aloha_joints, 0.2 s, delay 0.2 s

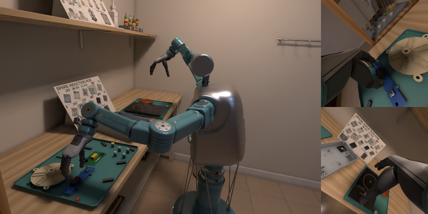R joints 154 36 -85 110 104 -98 75, 425 -121 330, 0 0 -100, 100 0 0, 96, tips 15 -12 123, 21 106 124, 4 106 125. L joints 94 71 -71 80 48 -101 89, 525 609 63, 0 -1 -100, -4 -100 1, 51, tips 15 -14 124, 24 -80 125, 6 -80 125. Torso joints 191. Base. Camera 82 1102 529, 24 -92 -32, -96 -27 6
[1.641, 1.236, -1.236, 1.390, 0.841, -1.760, 1.554, 0.53, 0.015, -0.014, 0.124, 0.024, -0.080, 0.125, 0.006, -0.080, 0.125, 2.680, 0.628, -1.484, 1.916, 1.818, -1.712, 1.313, 1.00, 0.015, -0.012, 0.123, 0.021, 0.106, 0.124, 0.004, 0.106, 0.125, 0.191, 0.000, 0.000, 0.000]

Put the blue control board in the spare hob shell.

[1.616, 1.226, -1.241, 1.354, 0.830, -1.749, 1.594, 0.53, 0.015, -0.014, 0.125, 0.024, -0.079, 0.125, 0.006, -0.080, 0.125, 2.680, 0.628, -1.484, 1.916, 1.818, -1.713, 1.313, 1.00, 0.015, -0.012, 0.123, 0.021, 0.106, 0.124, 0.004, 0.106, 0.125, 0.191, 0.000, 0.000, 0.000]
